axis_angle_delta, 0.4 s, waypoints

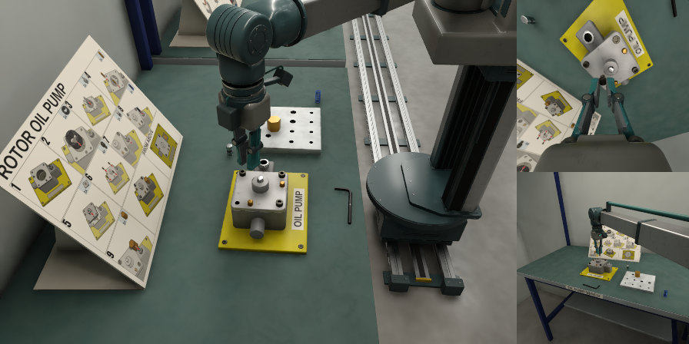R 594 763 999, 0 -1 -100, -81 59 0, 11. Base. Camera 504 1326 1477, 10 -74 -67, -99 -10 -3

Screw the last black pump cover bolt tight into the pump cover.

position: 2.3 4.7 -3.4; rotation: 0.57 -0.07 0.82 1.2; gripper: 0.0
base: 0.0 0.0 0.0
